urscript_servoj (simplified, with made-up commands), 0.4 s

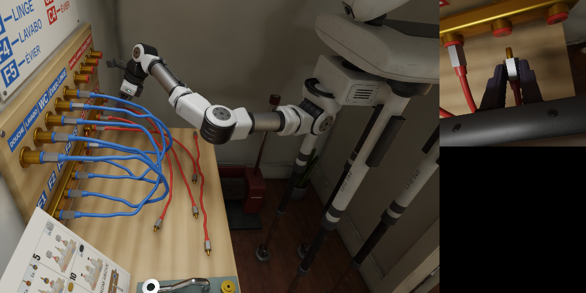R joints -21 91 76 79 -65 -89 -55, 903 -187 166, 46 0 -89, -3 -100 -1, 18. Torso joints 645. Camera 737 754 709, -19 -78 -60, -98 15 12
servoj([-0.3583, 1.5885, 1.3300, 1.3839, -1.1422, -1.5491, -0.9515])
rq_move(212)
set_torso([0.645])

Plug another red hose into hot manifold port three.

servoj([-0.3256, 1.5917, 1.3254, 1.2952, -1.1382, -1.5292, -0.8986])
rq_move(254)
